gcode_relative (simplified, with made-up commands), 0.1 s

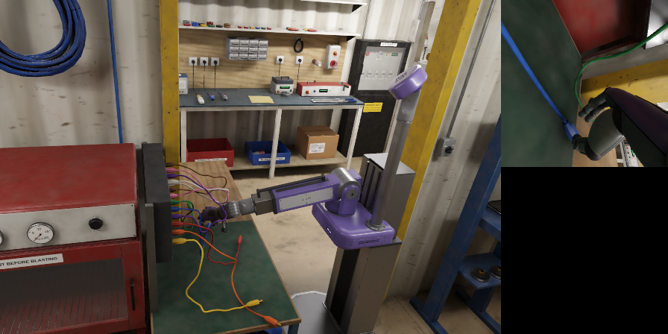R 665 -181 43, -10 -53 -84, 92 -38 13, 31, tips 15 24 122, 23 71 123, 6 71 123, -9 31 79, -19 32 71. Base. Camera 967 1343 1157, -28 -85 -45, -96 28 8

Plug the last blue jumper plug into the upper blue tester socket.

G91 G1 X-1.2 Y-1.4 Z-3.6
